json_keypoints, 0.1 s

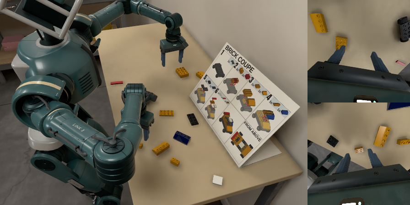R 309 -134 928, 1 0 -100, 89 -47 1, 54. L 452 282 975, 0 1 -100, -94 -35 -1, 78. Base. Camera 376 -737 1661, -1 73 -69, 100 1 -1
{"right": {"points": [308.2, -134.5, 1047.9, 276.4, -117.2, 927.7, 341.5, -151.4, 928.1]}, "left": {"points": [451.9, 280.9, 1094.6, 406.5, 264.9, 974.3, 498.3, 298.7, 975.0]}, "base": [0.0, 0.0, 0.000]}

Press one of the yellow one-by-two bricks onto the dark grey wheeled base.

{"right": {"points": [308.2, -134.4, 1035.9, 276.4, -117.2, 915.7, 341.5, -151.4, 916.1]}, "left": {"points": [451.9, 280.8, 1094.6, 406.6, 264.8, 974.3, 498.3, 298.6, 974.9]}, "base": [-0.1, -0.1, 0.000]}
